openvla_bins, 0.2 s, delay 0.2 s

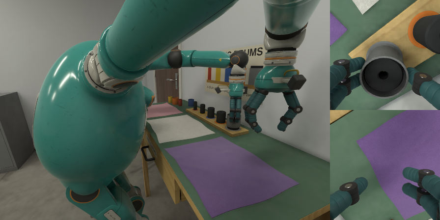R 265 39 394, 3 96 28, -100 1 10, 44, tips 0 -31 145, 12 30 147, -12 30 147. L 300 29 672, 4 96 27, 35 -27 90, 49, tips 0 33 145, 12 -33 146, -12 -33 146. Base. Camera 1160, -5 -96 -28

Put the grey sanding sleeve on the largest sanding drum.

128 128 128 128 128 128 89 128 128 128 128 128 128 128 128 128 128 130 129 128 128 128 69 128 128 128 128 128 128 128 128 128 128 128 128
